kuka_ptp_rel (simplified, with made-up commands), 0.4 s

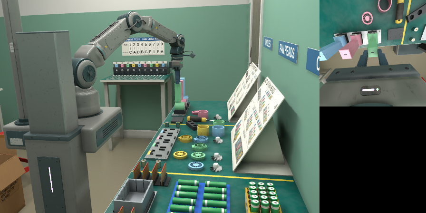R joints 20 56 -13 57 12 68 58, 665 -295 995, 0 0 -100, -100 0 0, 30. Torso joints 582. Base. Camera -1031 -556 1285, 95 21 -24, 20 -98 -4

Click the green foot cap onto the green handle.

PTP_REL {A1 0.01, A2 -0.21, A3 0.02, A4 0.34, A5 0.06, A6 -0.22, A7 -0.03}
GRIP(41.9)
